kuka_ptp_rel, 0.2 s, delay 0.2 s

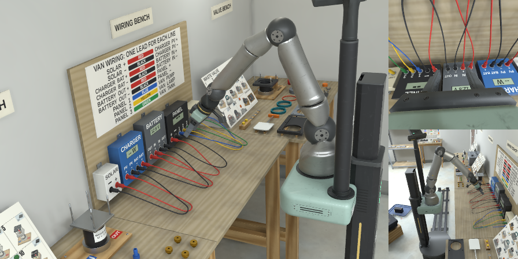R joints -20 15 -21 123 34 8 -30, 569 3 192, 57 -1 -82, 1 100 0, 60. Torso joints 489. Base. Camera -273 1567 951, 43 -81 -39, -90 -44 -8

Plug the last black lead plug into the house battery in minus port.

END
